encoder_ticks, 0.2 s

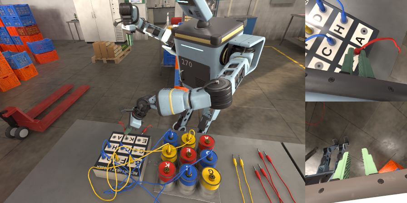R joints 143 75 -94 115 116 -115 46, 329 -386 438, 0 1 -100, 0 -100 -1, 26. L joints 97 22 -102 76 70 -44 33, 638 67 130, 47 -29 -83, -51 -86 1, 12. Torso joints 490. Base. Camera 820 614 710, -44 -68 -58, -82 57 -4
3678,2899,978,3359,3362,742,2573,26,3157,2300,888,2908,2840,1543,2425,12,490,0,0,2048

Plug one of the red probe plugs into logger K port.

3678,2898,978,3359,3362,742,2573,26,3150,2298,887,2902,2835,1548,2425,0,490,0,0,2048
